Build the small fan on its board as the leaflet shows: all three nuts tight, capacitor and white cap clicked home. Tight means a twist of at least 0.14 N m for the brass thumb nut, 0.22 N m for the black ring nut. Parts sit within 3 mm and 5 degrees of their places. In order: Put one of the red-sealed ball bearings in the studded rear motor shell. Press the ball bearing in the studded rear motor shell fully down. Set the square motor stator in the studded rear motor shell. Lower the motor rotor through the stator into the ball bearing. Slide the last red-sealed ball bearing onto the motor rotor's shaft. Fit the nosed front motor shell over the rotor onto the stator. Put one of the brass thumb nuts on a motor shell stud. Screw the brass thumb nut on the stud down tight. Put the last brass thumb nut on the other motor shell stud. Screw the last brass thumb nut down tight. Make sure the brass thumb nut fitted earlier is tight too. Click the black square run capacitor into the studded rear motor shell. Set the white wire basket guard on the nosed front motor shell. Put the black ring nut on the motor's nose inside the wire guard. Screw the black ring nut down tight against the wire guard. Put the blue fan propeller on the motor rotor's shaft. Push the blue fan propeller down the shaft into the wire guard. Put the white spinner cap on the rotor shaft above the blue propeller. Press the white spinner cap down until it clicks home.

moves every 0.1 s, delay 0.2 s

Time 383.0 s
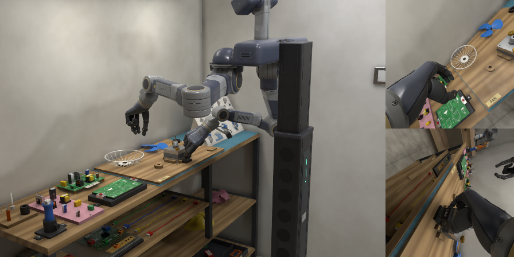C514 R493647730452582531446500416018t514524624i515569625m506545563r490543556l478542551e598624765 L445605675499600500571501429027t515474624i524432625m506432625r490460566l478461560e503559589

R502505501
R502506501t508530489
R501505501
Rt509532489i505471489
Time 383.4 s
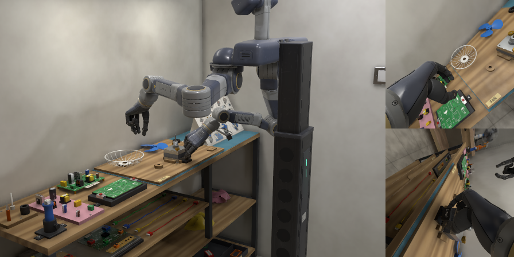C514 R493648730451582531446499416017t512524624i515568625m506545563r490543556l478542551e598623767 L445605675499600500571501429027t515474624i524432625m506432625r490460566l478461560e503559589

hold
hold
R501502500
R501499500
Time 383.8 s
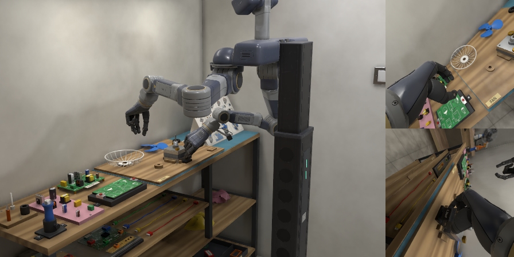C514 R493648730451581531446499416018t513523624i515567625m506545563r490543556l478542551e598623767 L445605676499600500571501429027t515474624i524432625m506432625r490460566l478461560e503559589

R501497500
R500496500
R499497501t503533488
R499499502
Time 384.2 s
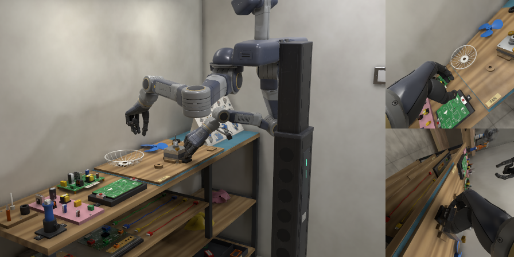C514 R493648730452582531446500416018t517523624i515568625m506545563r490543556l478542551e598624766 L445605676499600500571501429027t515474624i524432625m506432625r490460566l478461560e503559589

R499501502
R500503501
R501504501t500532489
R502504501
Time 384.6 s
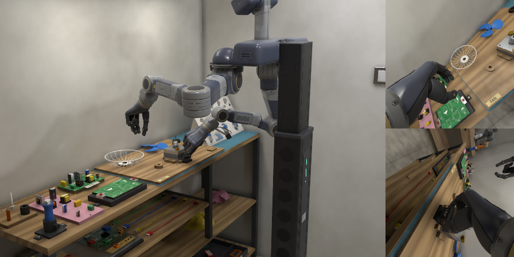C514 R492647730452582531446500416018t518524624i515568625m506545563r490543556l478542551e598624765 L445605675499600500571501429027t515474624i524432625m506432625r490460566l478461560e503559589

R502505501
R501505501
hold
Rt505530490
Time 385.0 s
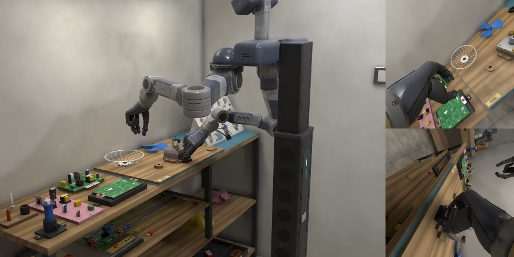C514 R492648730451582531446499416017t514524624i515568625m506545563r490543556l478542551e598624766 L445605675499600500571501429027t515474624i524432625m506432625r490460566l478461560e503559589

hold
hold
R501502502
R501499502
R501497501e500501494
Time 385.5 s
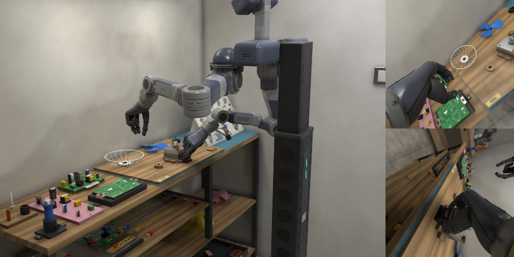C514 R492648730451582531446499416017t514524624i515568625m506545563r490543556l478542551e598624766 L445605675499600500571501429027t515474624i524432625m506432625r490460566l478461560e503559589

R501496501
R501497501
hold
R500501501
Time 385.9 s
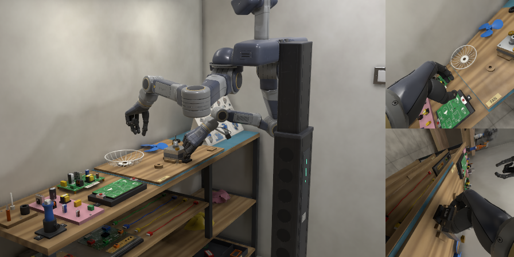C514 R492647730452582531446500416018t516524624i515568625m506545563r490543556l478542551e598624764 L445605676499600500571501429027t515474624i524432625m506432625r490460566l478461560e503559589

R500503501
R501504500t502531489
R502504500
R502504501
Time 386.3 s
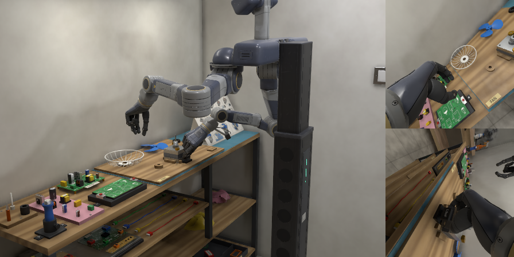C514 R491648731452582531446500416018t516524624i515568625m506545563r490543556l478542551e598624764 L445605675499600500571501429027t515474624i524432625m506432625r490460566l478461560e503559589

R501504501
hold
hold
hold
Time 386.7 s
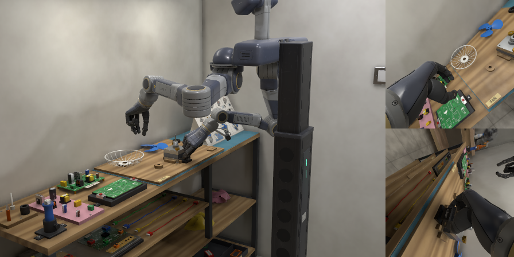C514 R491649730451582531446499416017t514524624i515568625m506545563r490543556l478542551e598624765 L445605675499600500571501429027t515474624i524432625m506432625r490460566l478461560e503559589

R502504502
R503505503
R503505503
hold
